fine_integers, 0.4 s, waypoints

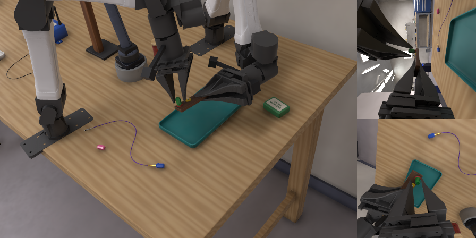R 329 -69 936, 24 0 -97, -73 -66 -18, 23. L 341 -14 913, -7 -100 -1, 24 0 -97, 7. Camera 902 -471 1533, -60 41 -69, 64 76 -10
32850,-6883,93593,-27529,12497,-3319,2314,34052,-1403,91252,3299,21306,-21167,708

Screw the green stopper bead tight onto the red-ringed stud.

32726,-7060,93498,-28205,11366,-3424,892,34076,-1403,91251,3312,21308,-21174,0
